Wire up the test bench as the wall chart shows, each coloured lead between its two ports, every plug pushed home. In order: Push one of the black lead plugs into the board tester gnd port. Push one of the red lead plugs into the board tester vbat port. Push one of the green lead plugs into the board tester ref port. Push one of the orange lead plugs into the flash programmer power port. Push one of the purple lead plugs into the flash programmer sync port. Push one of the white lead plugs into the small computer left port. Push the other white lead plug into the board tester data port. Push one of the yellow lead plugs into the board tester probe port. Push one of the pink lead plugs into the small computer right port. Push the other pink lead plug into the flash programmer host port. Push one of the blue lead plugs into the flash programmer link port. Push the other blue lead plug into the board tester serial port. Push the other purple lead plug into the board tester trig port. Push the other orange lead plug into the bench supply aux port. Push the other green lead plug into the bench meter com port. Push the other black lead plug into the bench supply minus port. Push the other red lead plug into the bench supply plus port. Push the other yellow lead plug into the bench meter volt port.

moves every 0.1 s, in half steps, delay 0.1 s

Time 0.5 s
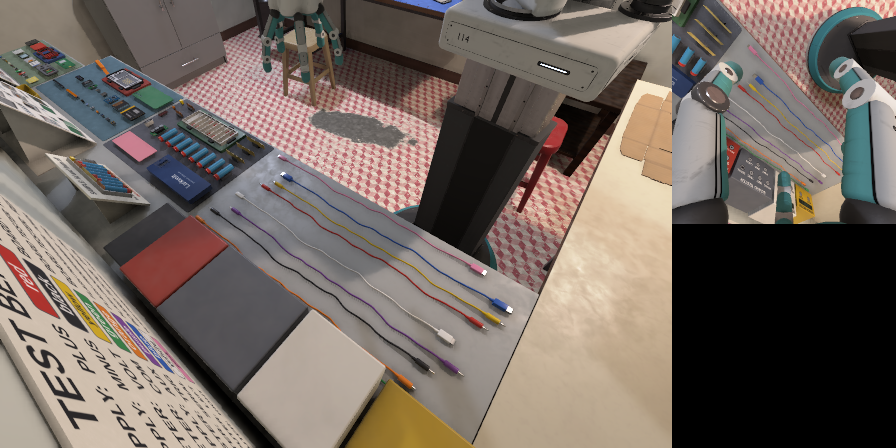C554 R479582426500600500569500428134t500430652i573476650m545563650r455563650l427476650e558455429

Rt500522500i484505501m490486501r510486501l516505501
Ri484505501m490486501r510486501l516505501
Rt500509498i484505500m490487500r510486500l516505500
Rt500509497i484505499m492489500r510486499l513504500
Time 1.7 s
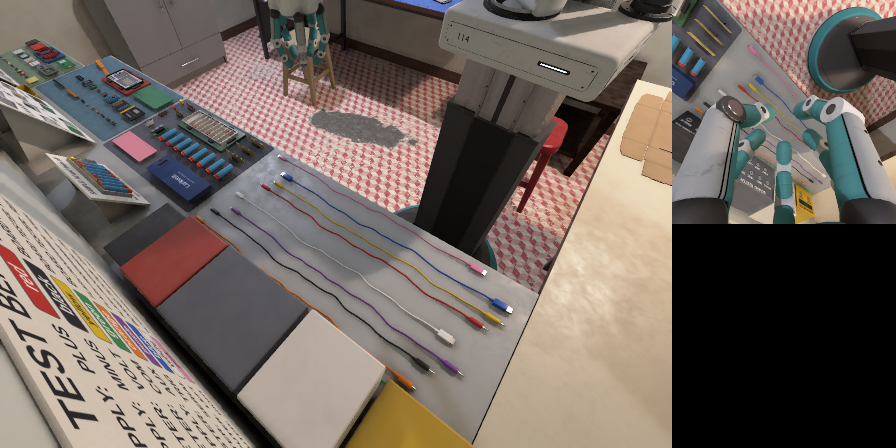C554 R479582426500600500569500428035t500472647i528491647m517523651r488516645l473491651e558455429

Rm493491497r508489492l511504497
Rm494492497r508490491l509503497
Rm496494498r507490491
Rr507491490 B501499500
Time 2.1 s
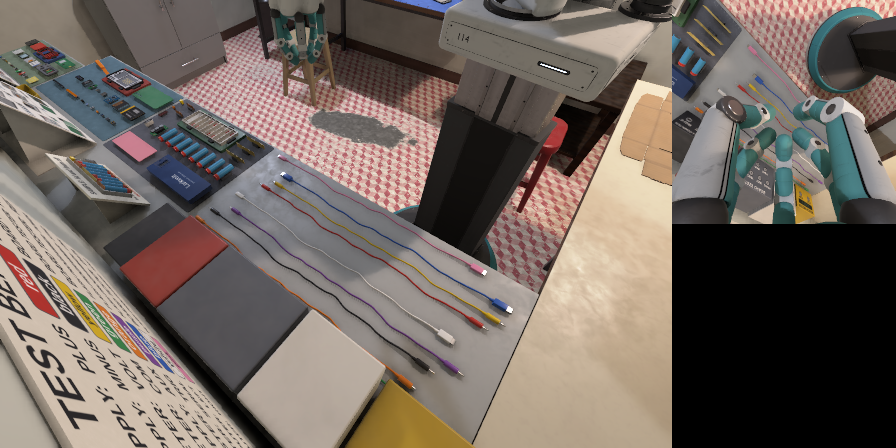C554 R480582426500600500569500428016t500472647i528491647m509513648r498503636l485495648e558455429

Rr506491489 B506493500
Rr506492489 B515482500
Rr506492489 B525471500
Rr505493488l501500500 B533463501
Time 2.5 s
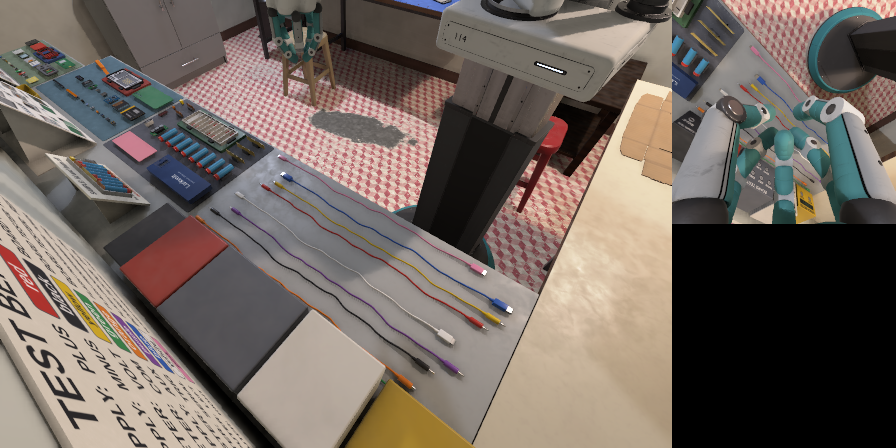C554 R477582427500600500569500428017t500472647i528491647m507510647r506492623l488496647e554455429

Rr505493488 B537458501
Rr504494488 B538456501
R502498501r503496490 B535459500
Rr502498492 B530466500
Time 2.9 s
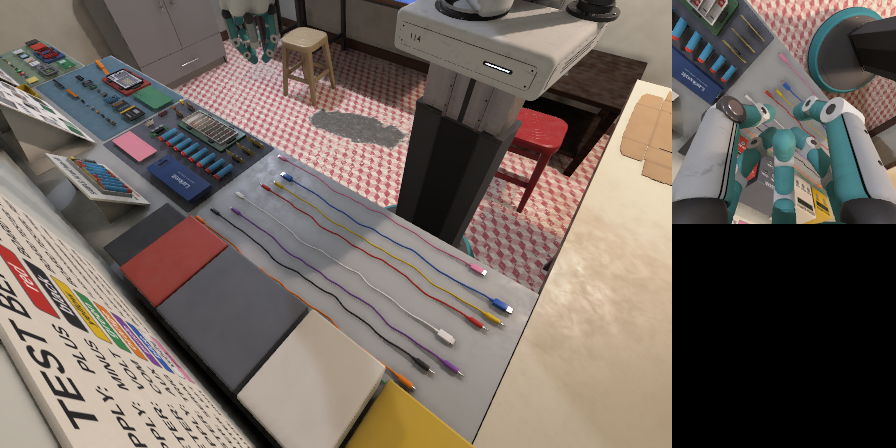C554 R452583428500600500569500428024t500472647i528491647m507510647r512484610l488496647e531455431

Rr501499494 B522475500
Rr500500495 B512486500
Rr500500495
Rr499500495
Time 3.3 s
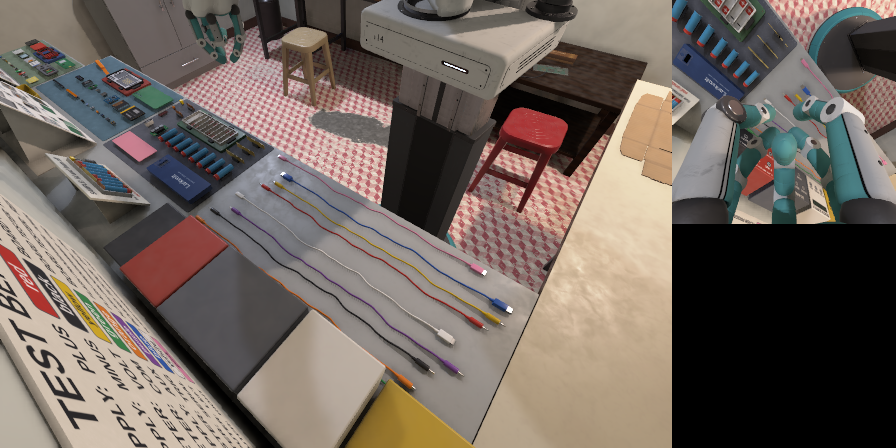C554 R437583430501600500569500428026t500472647i528491647m507510647r513482601l488496647e517455433

Rr499501495
Rr499501495
hold
hold
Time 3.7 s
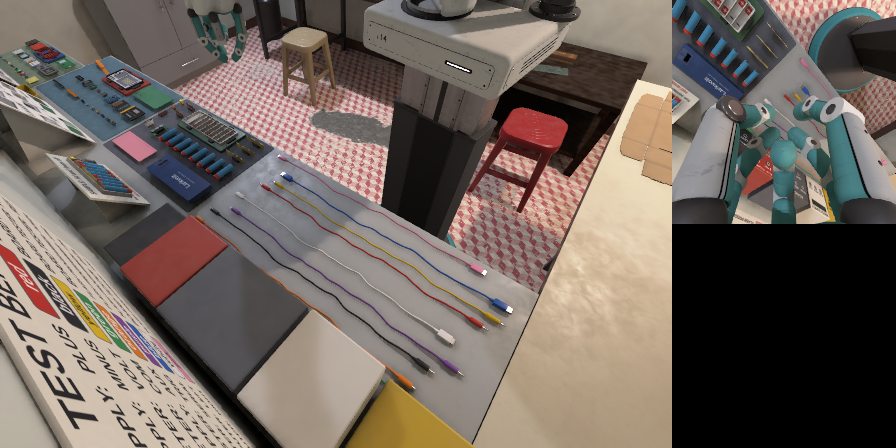C554 R438582430500600500569500428025t500472647i528491647m507510647r512483595l488496647e516455433

hold
hold
hold
R502488501e500490500
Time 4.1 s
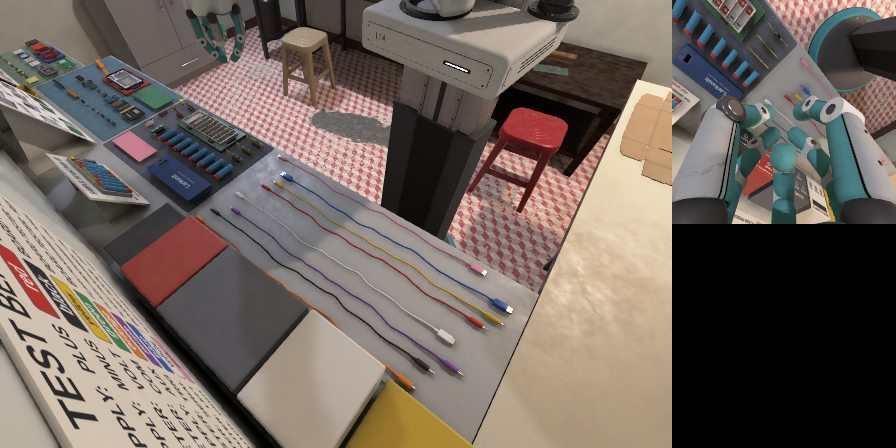C554 R438582430500600500569500428025t500472647i528491647m507510647r512483593l488496647e516455433

R502472501e500474500
R502458501e500460500
R502450501e502456501
R502448501e504456499
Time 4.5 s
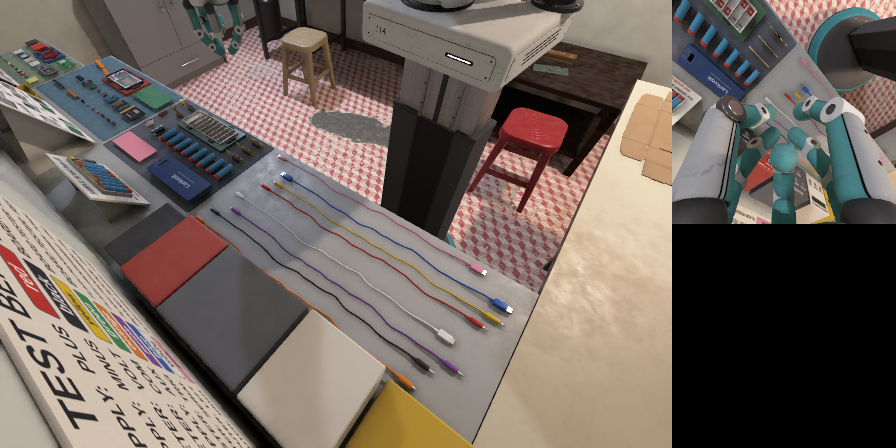C554 R438577430500600500569500428025t500472647i528491647m507510647r512483593l488496647e517450433

R502452501e502458501
R501458503e498458499
R501472503e491462501
R502488501
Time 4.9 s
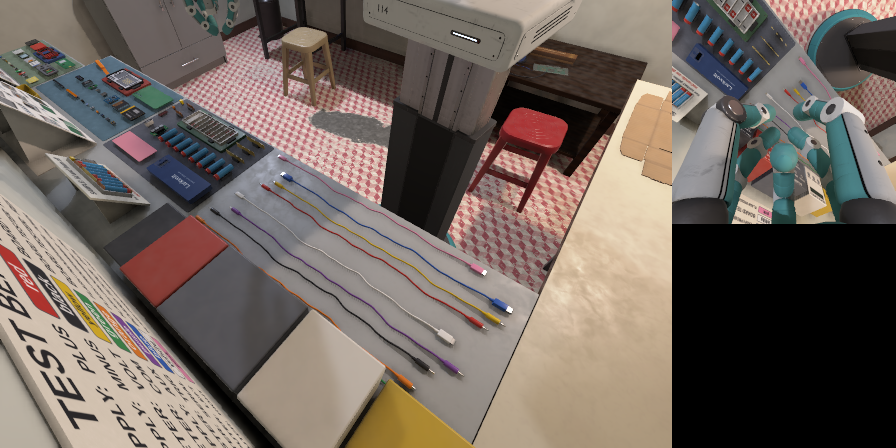C554 R438567430500600500569500428025t500472647i528491647m507510647r512483593l488496647e517441433

hold
hold
hold
hold
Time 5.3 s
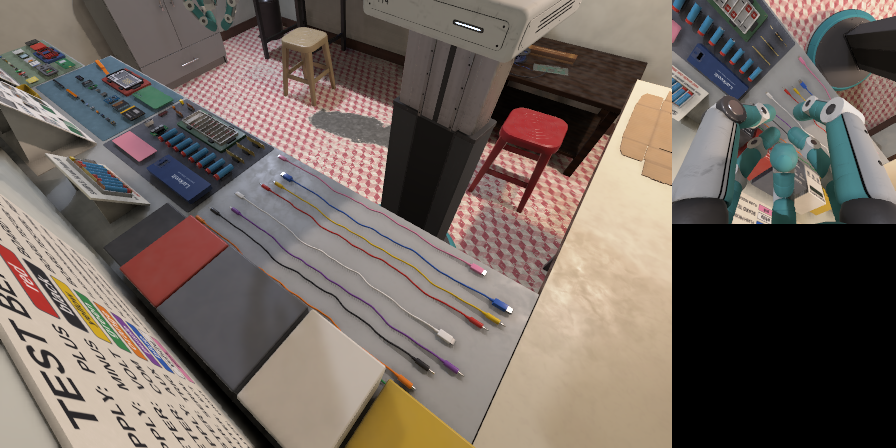C554 R438566430500600500569500428025t500472647i528491647m507510647r512483593l488496647e516439433

hold
hold
R500500500500502500500
R501504498499504502500
R499506497499508502500
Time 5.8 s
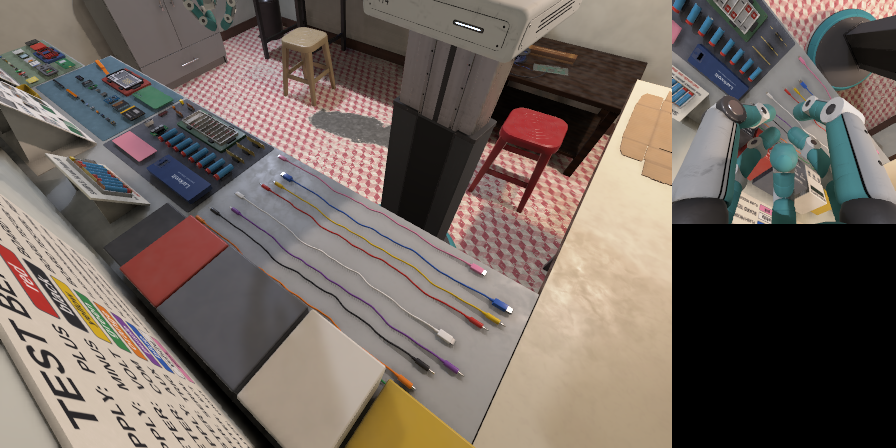C554 R437566430500600500568500427025t500472647i528491647m507510647r512483593l488496647e516439432

R499506496499510502500
R498508495499510502500
R498510493499512502500
R498512493499516504500
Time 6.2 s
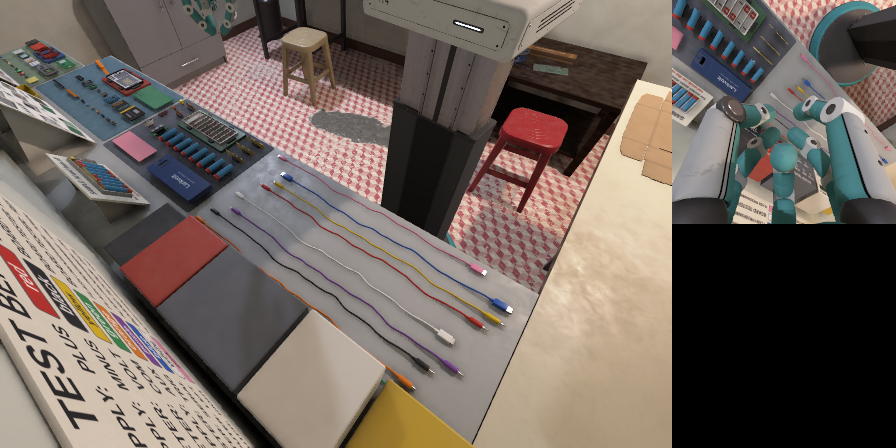C554 R437568429499600500563501422025t500472647i528491647m507510647r512483593l488496647e515439432

R499514491499518504500
R498516489499520504500
R496516488499522504500
R496518488498524506500
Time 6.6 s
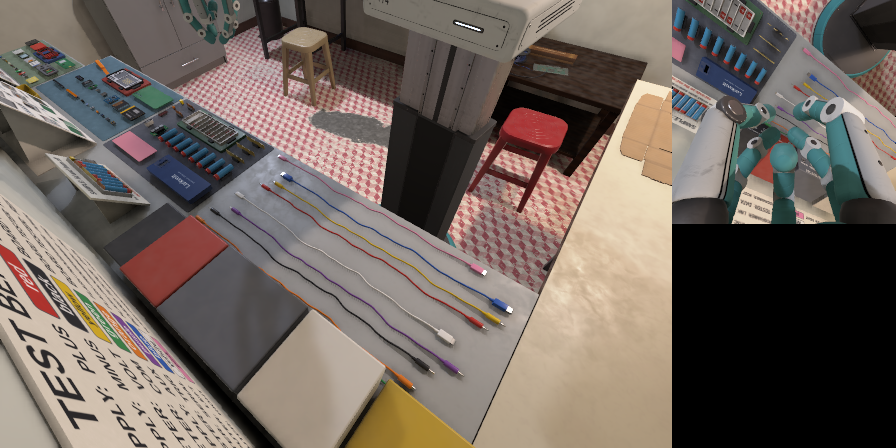C554 R436571426496600499551501414025t500472647i528491647m507510647r512483593l488496647e513440431

R496520486498524506500
R497522484498526506500
R497524484496530505500
R497524484496532505500
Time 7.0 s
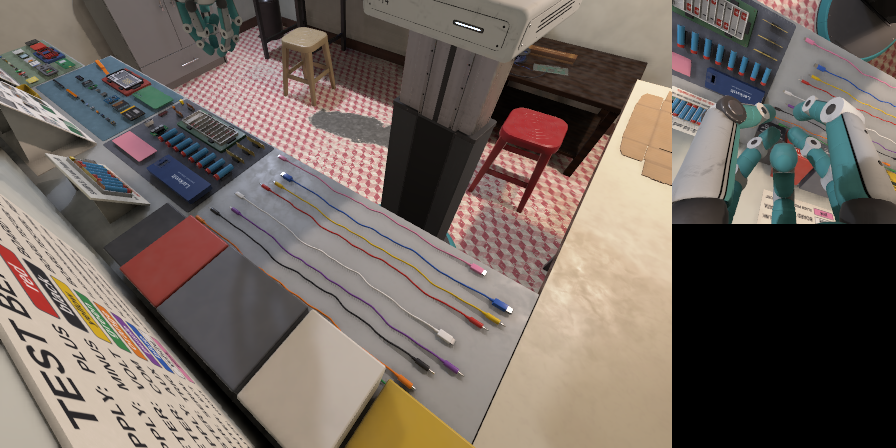C554 R435576423492600499534502406025t500472647i528491647m507510647r512483593l488496647e511441430

R498524482495532507500
R498526480495534507500
R498526480494536506500
R496528480491538507500
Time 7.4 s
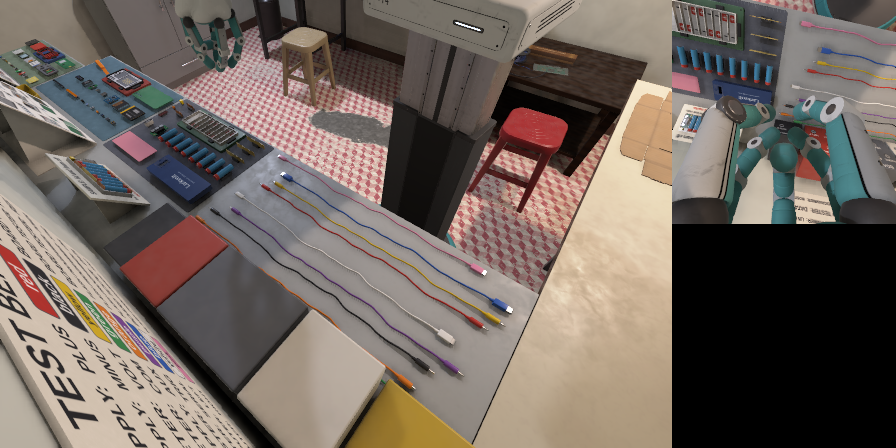C554 R433582419488599498509499400025t500472647i528491647m507510647r512483593l488496647e508443429

R499528478491540507500
R501528479491540507500
R502528477491540507500
R502530477489542507500
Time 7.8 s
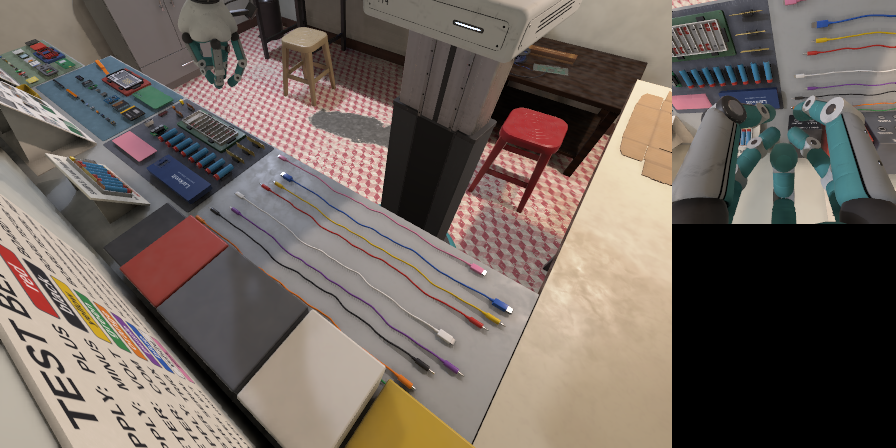C554 R433589414482598496480493402025t500472647i528491647m507510647r512483593l488496647e505445426

R502530475487544506500
R504530476487544506500
R504528476485544506500
R506530477483546507500
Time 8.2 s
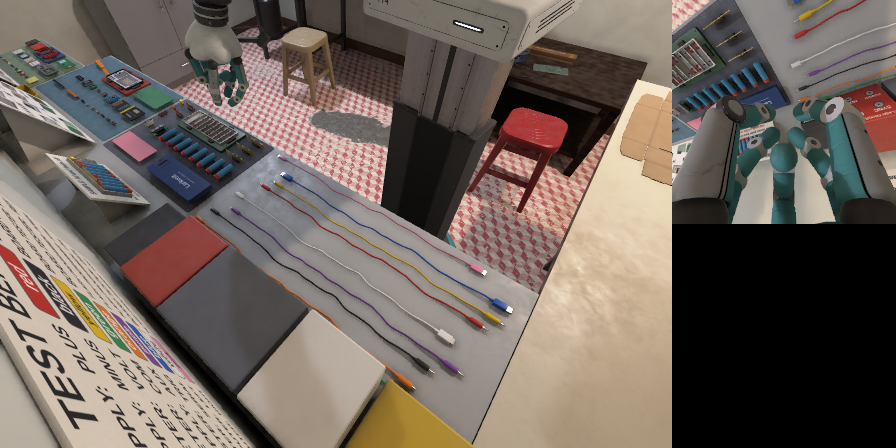C554 R433595408476597495450483415025t500472647i528491647m507510647r512483593l488496647e501447423

R506528477483548507500
R509528475483546505500
R510528476481546506500
R512528477481548506500
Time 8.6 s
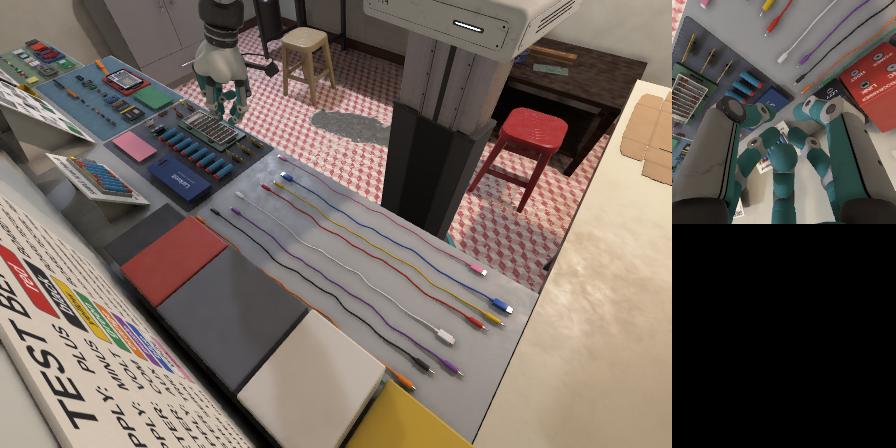C554 R434602403470595492425471440025t500472647i528491647m507510647r512483593l488496647e497451420

R513526475479548505500
R513524475477546505500
R513522475475546504500
R514522477476546502500
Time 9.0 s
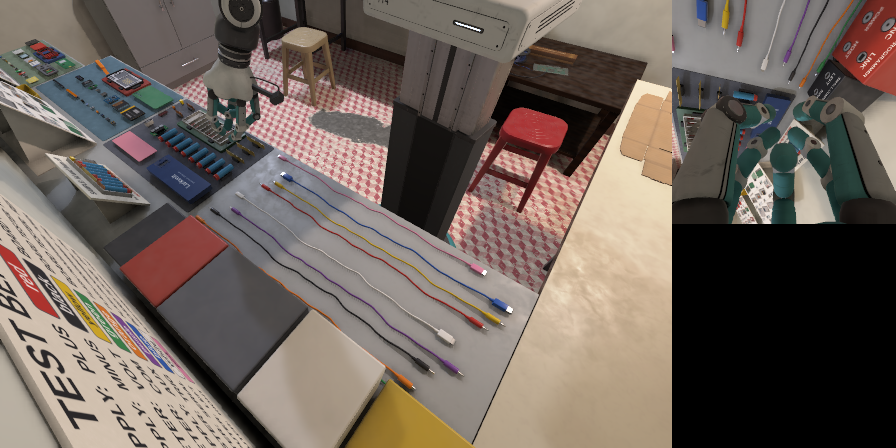C554 R436608397463592489411462475025t500472647i528491647m507510647r512483593l488496647e494454416

R515522480476546502500
R517522481473546503500
R517520481472546503500
R517520481472544501500
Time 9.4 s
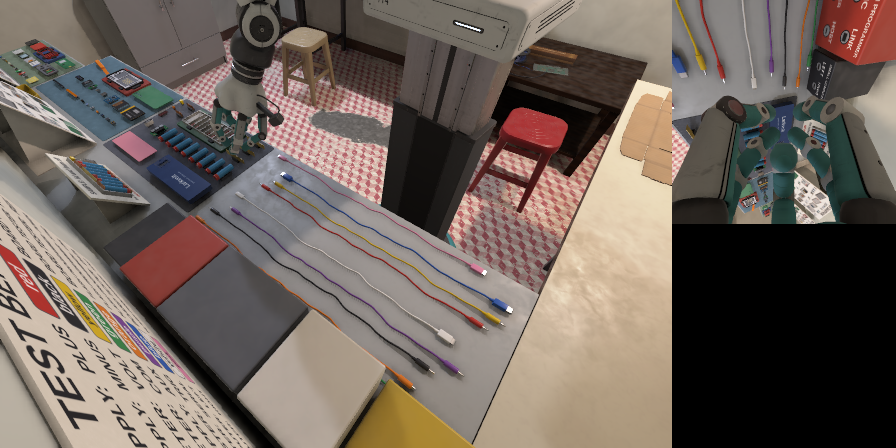C554 R439613392457589486410459514025t500472647i528491647m507510647r512483593l488496647e491458412

R519518483472542501500
R520516484472542501500
R519514483470542500500
R520514486470540500500
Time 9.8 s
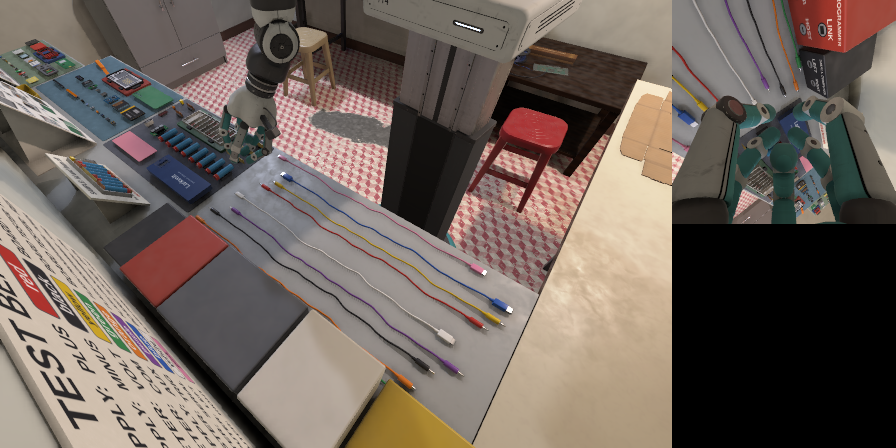C554 R442617388452586482420466550025t500472647i528491647m507510647r512483593l488496647e489462407

R522514486471540498500
R521512488469538498500
R519510488469536498500
R518510489471536498500
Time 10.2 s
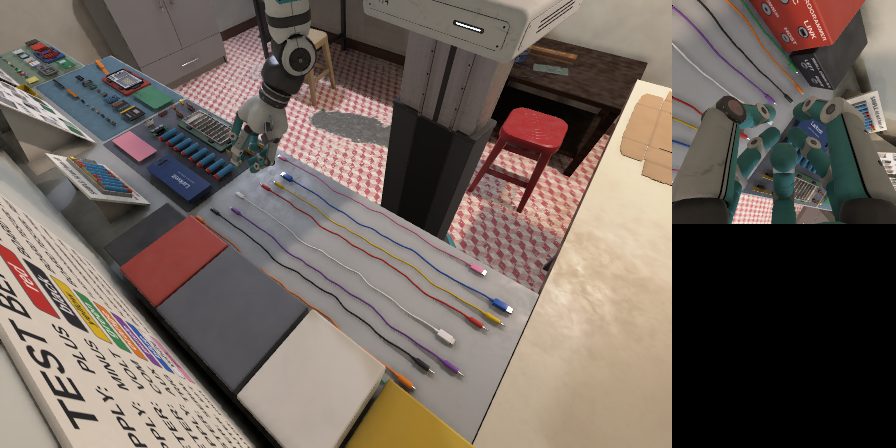C554 R446620385447582478439481577025t500472647i528491647m507510647r512483593l488496647e487466403

R520508490471534498500
R520508490472532496500
R520506492472530496500
R520504492472530496500
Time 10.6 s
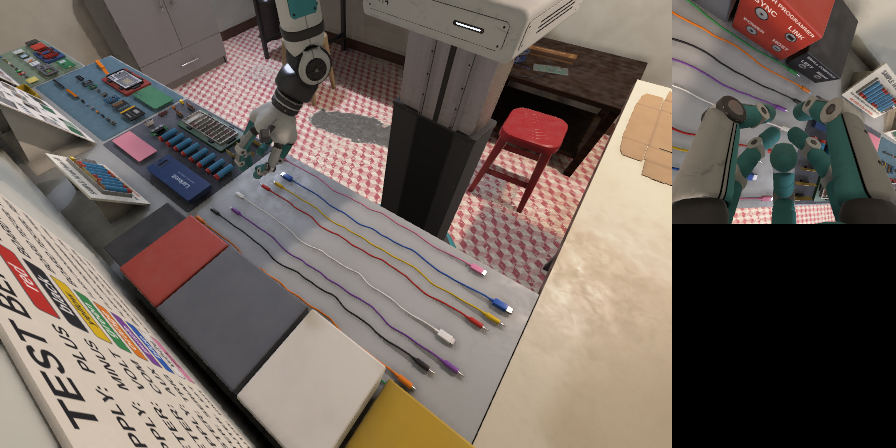C554 R450622382443579475460500592025t500472647i528491647m507510647r512483593l488496647e486470398

R519504494472528496500
R519504494473526497500
R518502496474526495500
R517502495474524495500
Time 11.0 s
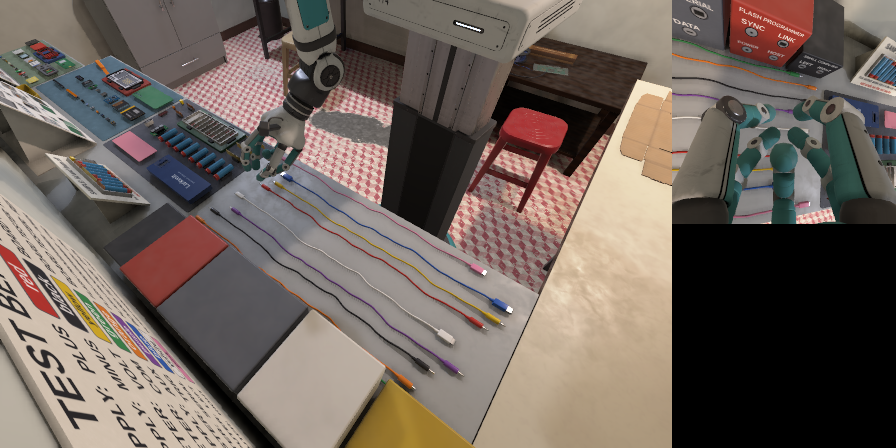C554 R454623380440575472480520596025t500472647i528491647m507510647r512483593l488496647e485474395

R516502497476522496500
R516502497478520497500
R516500497478518497500
R514498496480518497500
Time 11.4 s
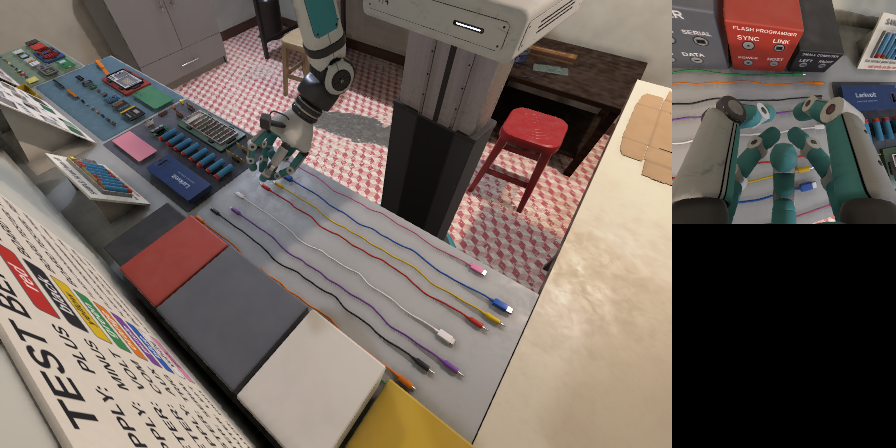C554 R457623379438572469497538593025t500472647i528491647m507510647r512483593l488496647e485477392

R513498498482516496500
R513500500482514496500
R511500499482512496500
R509498499486512497500
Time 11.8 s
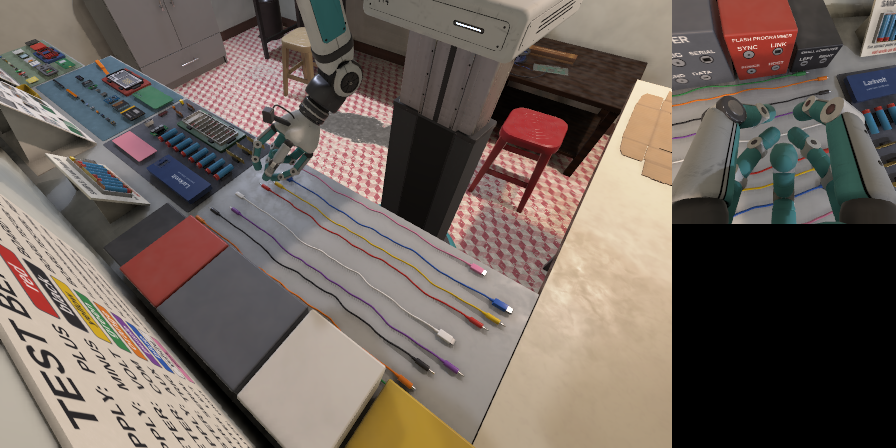C554 R460623378436569466509550586025t500472647i528491647m507510647r512483593l488496647e485479389

R509498499488510498500
R508500501488508498500
R508498503491508497500
R506498502492506497500
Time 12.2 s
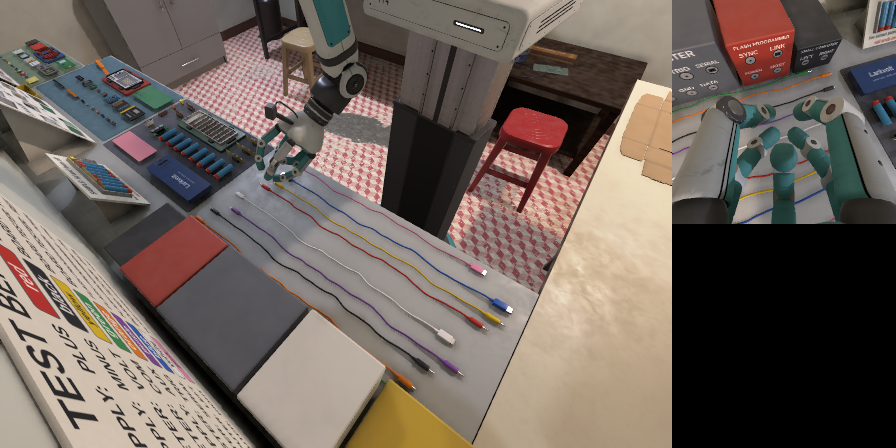C554 R462623378435568465516557580025t500472647i528491647m507510647r512483593l488496647e485481388

R504498501494504498500
R504498501496502499500
R501498503497502501500
hold
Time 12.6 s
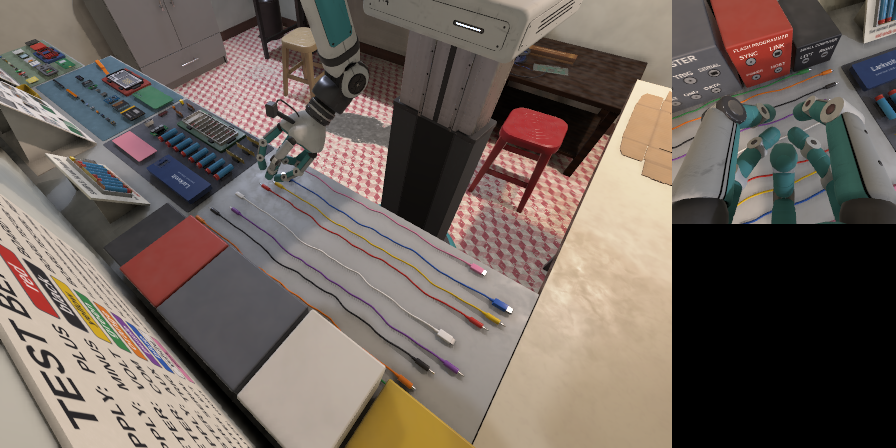C554 R463623378435567464519560578025t500472647i528491647m507510647r512483593l488496647e485481387

hold
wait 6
R497502503500504500500
R492506504500508500500
R487510502499514502500
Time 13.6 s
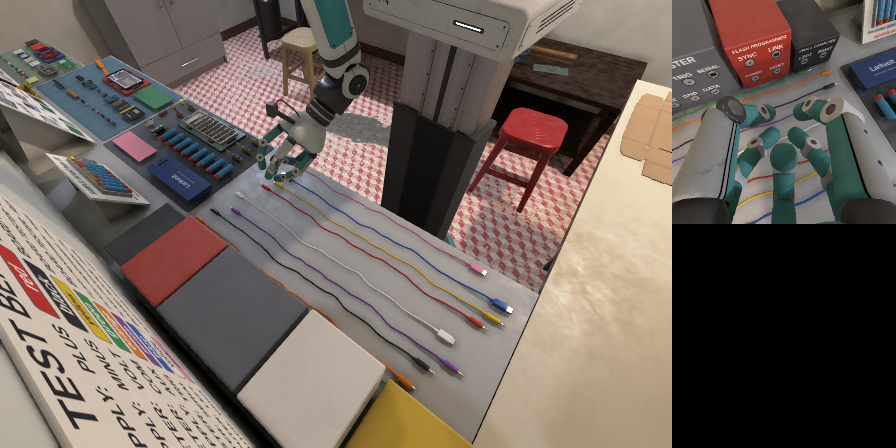C554 R462623378434567465520560577025t500472647i528491647m507510647r512483593l488496647e485482387

R478514501499520502500
R470520500499526504500
R465522503499530504500
R463526504499534504500
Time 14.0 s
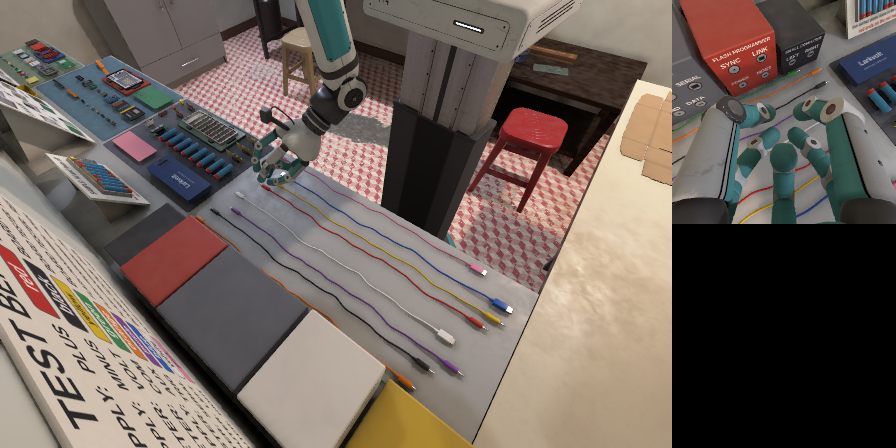C554 R457627378429565474529561574025t500472647i528491647m507510647r512483593l488496647e487486382

R459526503499536504500
R457528502501538504500
R456526499501538504500
R458524500501538504500
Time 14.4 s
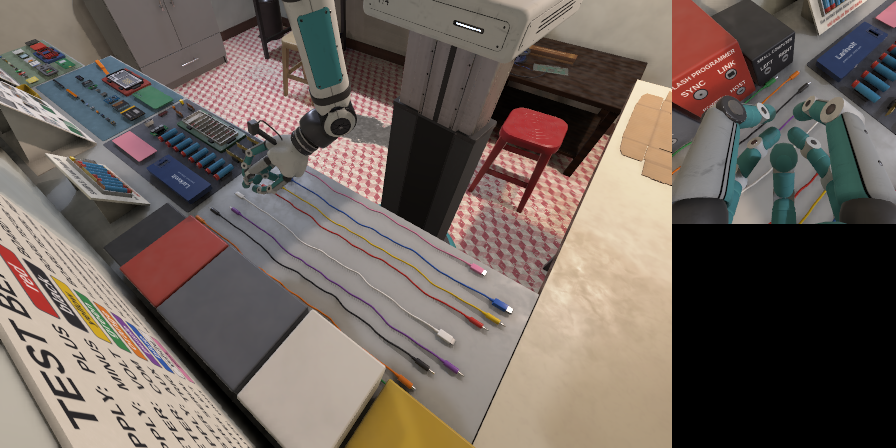C554 R448633379423563493546563563025t500472647i528491647m507510647r512483593l488496647e489492376

R457524502501538504500
R454524503501538504500
R455524501501536504500
R455524501502536505500
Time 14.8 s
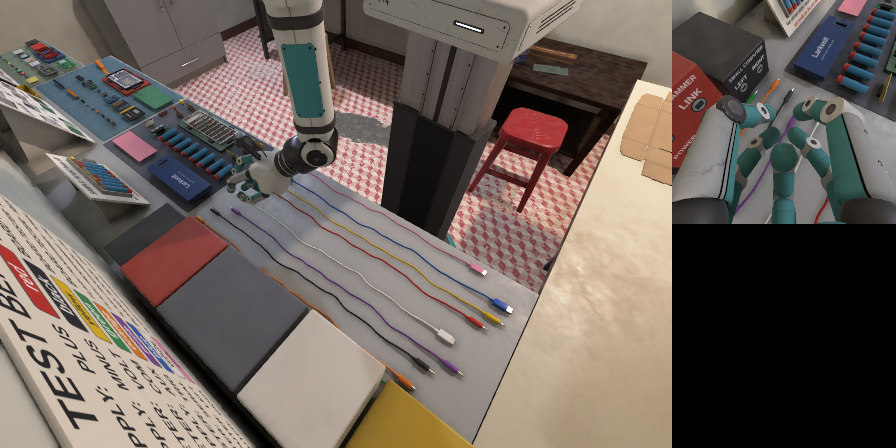C554 R438638379422561515559564548025t500472647i528491647m507510647r512483593l489496647e490498372

R457526502502538505500
R457528502502538505500
R457528502503536503500
R459530503501534503500
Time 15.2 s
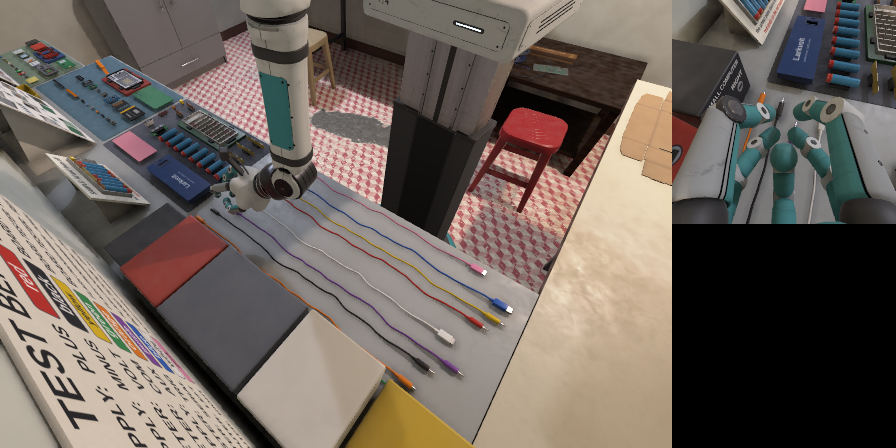C554 R429644379427557537568566532025t500472647i528491647m507510647r512483593l488496647e488508370

R463532502501530503500
R470530502501526503500
R474524502501520503500
R480518504499512502500
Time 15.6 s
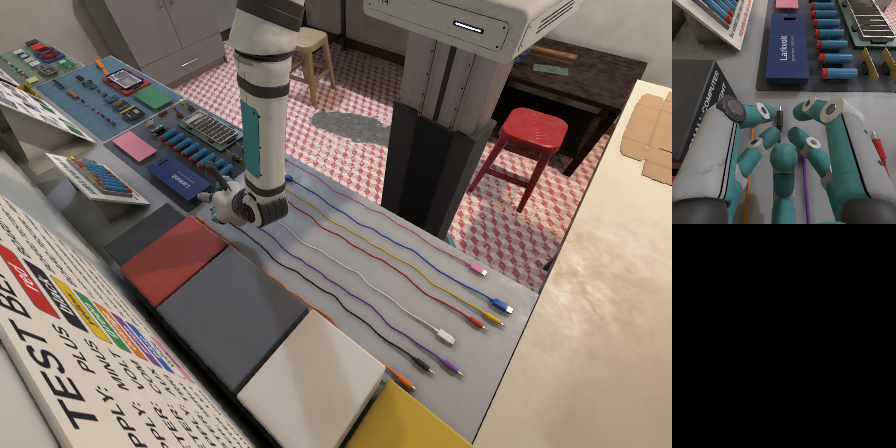C554 R421651380436555554572567516025t500472647i528491647m507510647r512483593l488496647e486521371

R488512504500506500500
R495504502500502500500
R497500501
hold
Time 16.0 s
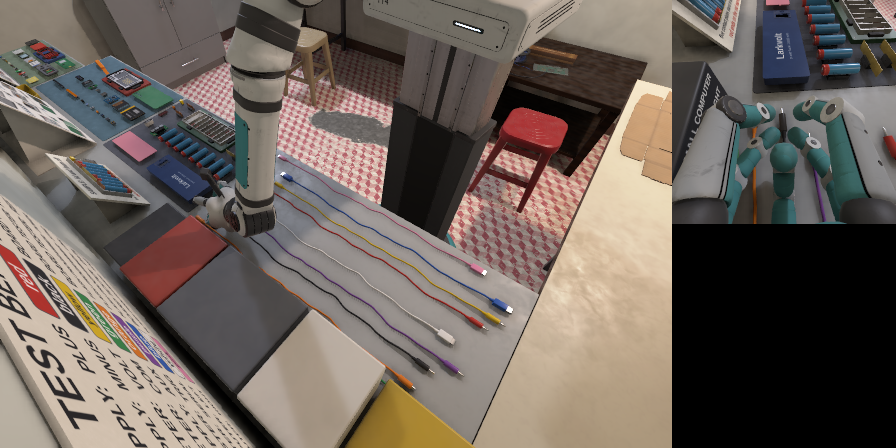C554 R418654380440555558573567512025t500472647i528491647m507510647r512483593l488496647e486526372

hold
R506498502498498499500
R512496502497494497500
R519494500497486497500
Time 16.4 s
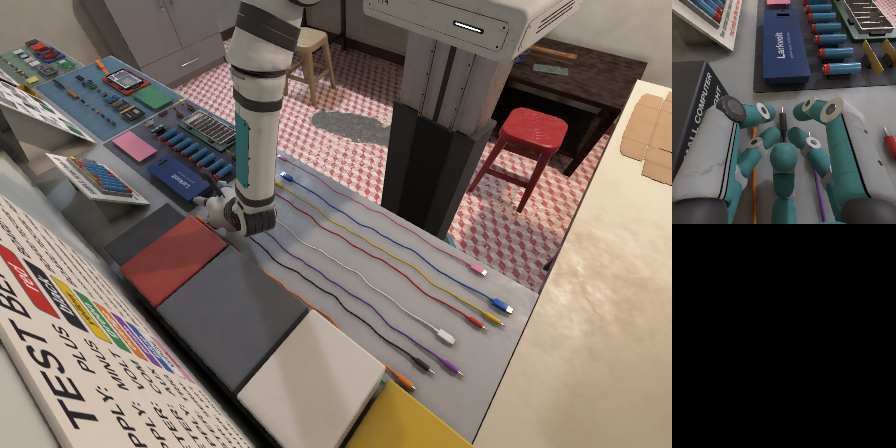C554 R419654380439556557573567512025t500472647i528491647m507510647r512483593l488496647e486526372

R525492500496480494500
R534490501493476491500
R540488501491472489500
R542490500491470489500
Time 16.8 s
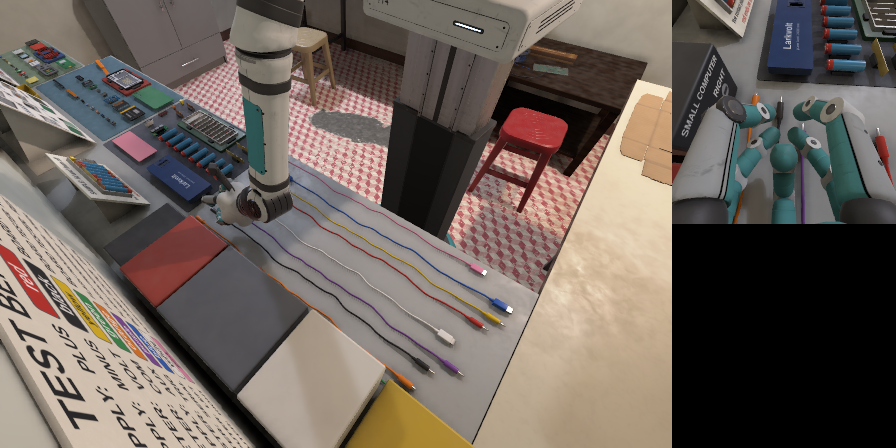C554 R424653379434561544574564521025t500472647i528491647m507510647r512483593l488496647e486518372

R542490500492470487500
R538492500494474487500
R531494502495480490500
R523494502496486494500
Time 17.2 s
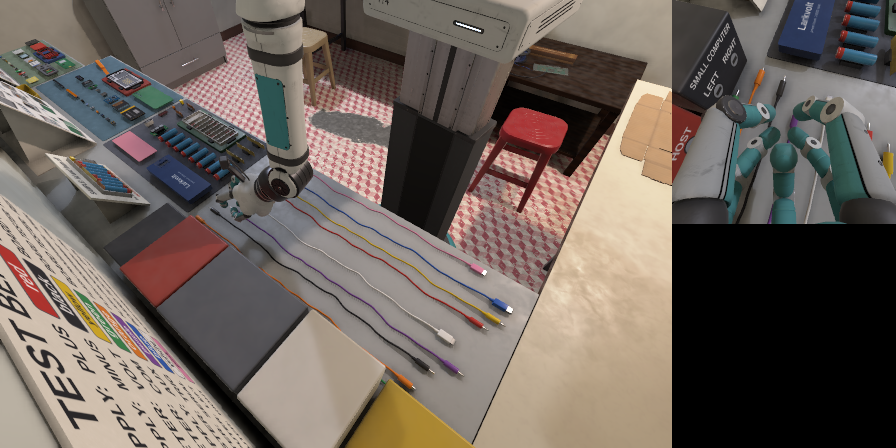C554 R433651378433569528574559534025t500472647i528491647m507510647r512483593l488496647e487508372

R515496501497490497500
hold
R501498503
hold
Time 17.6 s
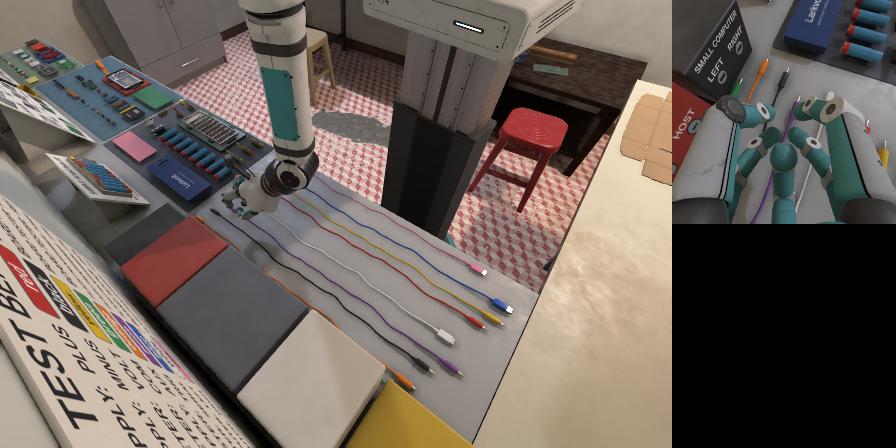C554 R436651378433571522573558537025t500472647i528491647m507510647r512483593l488496647e487506373

hold
R486502504
R467508503501500498500
R445514506
R433520509499500497500
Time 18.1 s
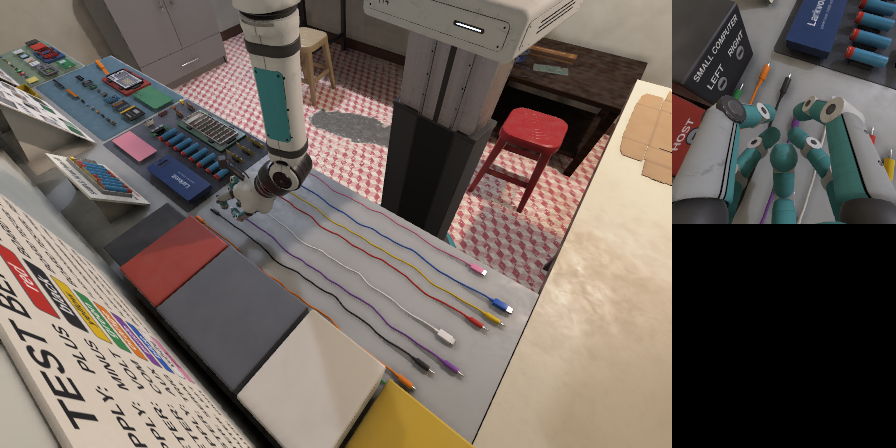C554 R431652378433571523573557537025t500472647i528491647m507510647r512483593l488496647e485507374

R436530514499500497500
R449536518
R466534520
R480530516
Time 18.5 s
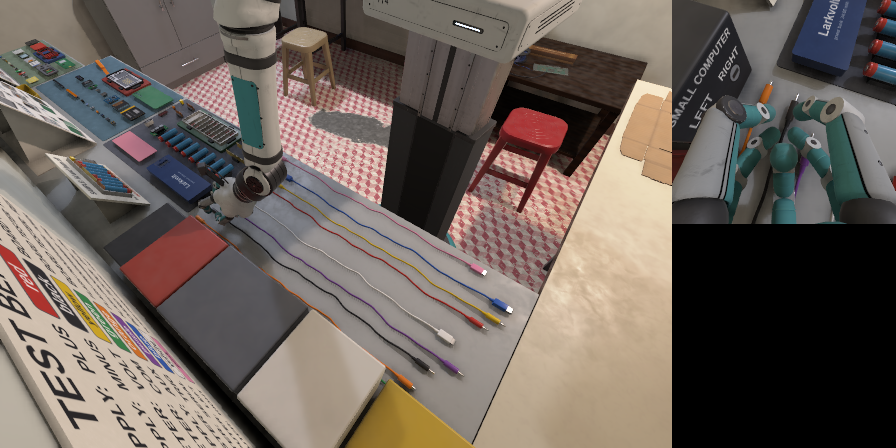C554 R418659381434572523574556537025t500472647i528491647m507510647r512483593l489496647e479514380

R490522511
R495514507
R499508504
R499504502
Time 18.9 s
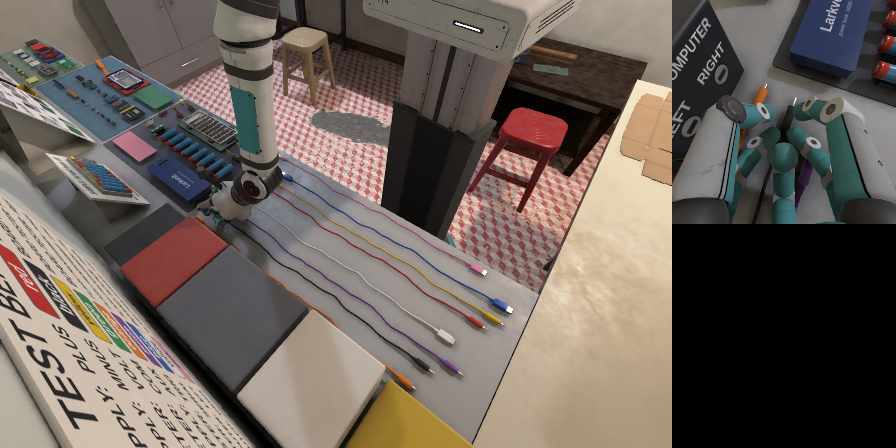C554 R416664382434572523574556537024t500472647i528491647m507509647r512483593l489496647e477519383

Rm499502500l498501500
Rm498503500l497502500
R501502504m498505501l495503501
Rm497506501l494504502
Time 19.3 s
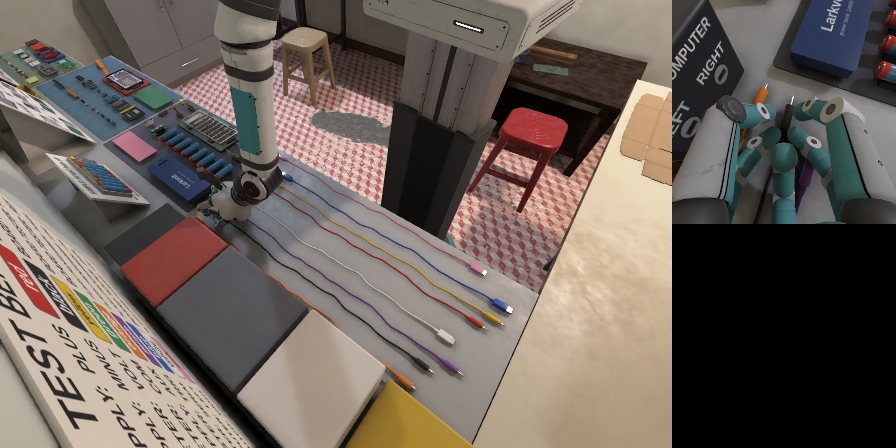C554 R415664382434572523574556537024t500472647i528491647m508509646r512483593l490496646e477520383

Rm494500500l502506500
hold
hold
Rm495500499l502505499
Rm495499499l502504499
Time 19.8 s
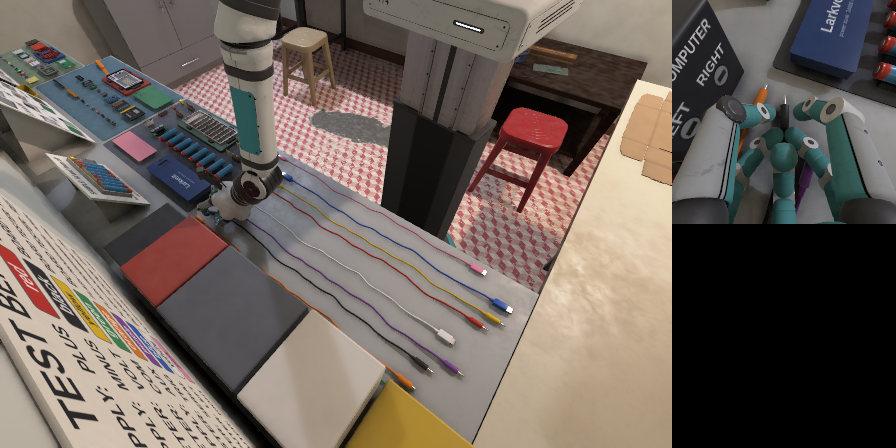C554 R415664383434572523574556537022t500472647i528491647m505507646r512483593l492498646e477520383

hold
hold
hold
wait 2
R501498503
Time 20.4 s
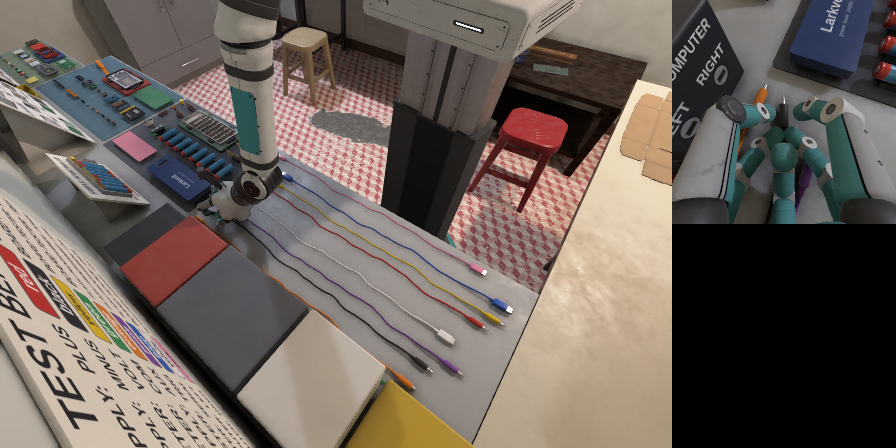C554 R415664383434572523574556537022t500472647i528491647m504506646r512483593l492498646e477520383

R501490503
R501480503m499498498l503500499
R502470501m500496498
R502472501
